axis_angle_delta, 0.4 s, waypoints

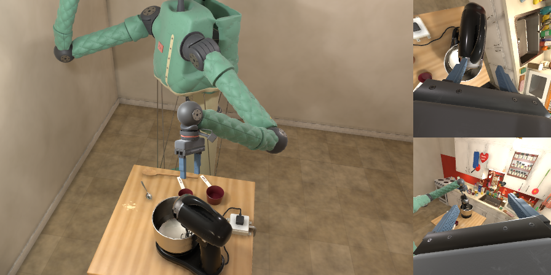R 513 -78 838, 26 96 -7, 90 -21 38, 110. L 531 775 449, 26 43 -86, 92 17 37, 65. Camera 1029 1438 1309, -49 -59 -64, -80 60 6

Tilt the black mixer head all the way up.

right position: 0.0 0.0 0.0; rotation: 0.68 -0.74 0.04 0.1
left position: 0.3 1.6 -3.4; rotation: 0.45 0.89 -0.09 9.0
